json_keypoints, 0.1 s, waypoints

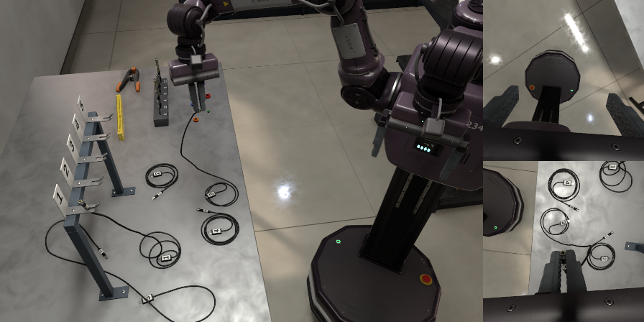R 321 -571 318, 13 14 -98, 75 -66 0, 6. L 369 -73 411, 0 0 -100, 0 -100 0, 110. Camera 940 -99 909, -61 -35 -72, -49 87 -1
{"right": {"points": [305.7, -588.5, 435.8, 311.2, -562.5, 318.0, 330.9, -579.8, 318.0]}, "left": {"points": [369.5, -73.0, 531.2, 369.2, -137.8, 411.1, 369.1, -7.8, 411.4]}}

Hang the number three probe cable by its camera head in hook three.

{"right": {"points": [299.9, -590.2, 445.1, 312.5, -563.7, 328.3, 326.5, -578.1, 328.3]}, "left": {"points": [369.1, -72.3, 531.3, 369.0, -137.3, 411.2, 368.9, -7.3, 411.3]}}
